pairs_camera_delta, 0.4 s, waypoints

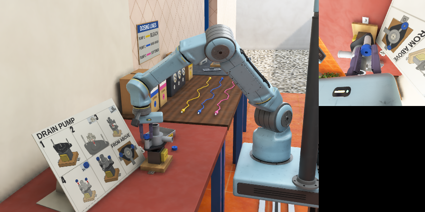R -61 112 1266, 5 95 30, -100 5 1, 23. Base. Camera 643, -5 -95 -30

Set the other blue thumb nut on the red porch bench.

position x=+4 y=+0 z=-11 rotation rx=-2.6 ry=-51.7 rz=-16.1 grip=-23 | base forward=+0 left=+0 turn_left=+0.0
